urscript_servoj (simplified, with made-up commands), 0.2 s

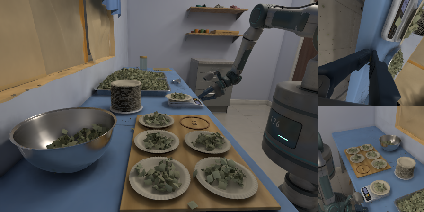R joints 86 71 86 78 57 -62, 277 -584 10, 82 0 -57, 57 0 82, 3. Torso joints 220. Base. Camera 617 531 342, -6 -94 -33, -100 5 3
servoj([1.4960, 1.2372, 1.4950, 1.3699, 0.9866, -1.0777])
rq_move(246)
set_torso([0.220])
set_base([0.000, 0.000, 0.0000])

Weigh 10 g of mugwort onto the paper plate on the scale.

servoj([1.4949, 1.2227, 1.5055, 1.3682, 0.9870, -1.0729])
rq_move(237)
set_base([0.000, 0.000, -0.0002])
